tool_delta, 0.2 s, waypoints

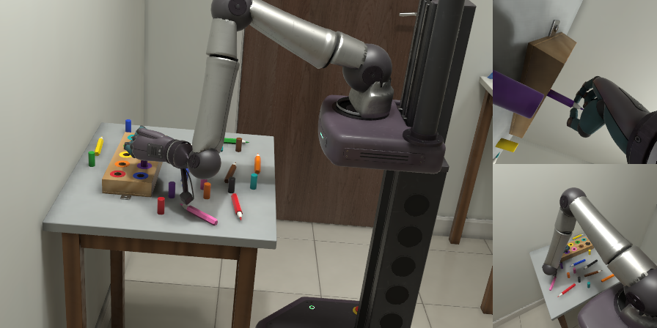R -205 686 1507, -24 12 96, -97 -4 -24, 5, tips 17 32 106, 19 58 108, 6 45 62, -10 43 56, -22 42 51. Base. Camera 790, 3 44 90, 100 -8 0

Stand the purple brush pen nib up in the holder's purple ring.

R492500499500500500510t500495500i499508499m500498506r500500504l500499503 B500500500
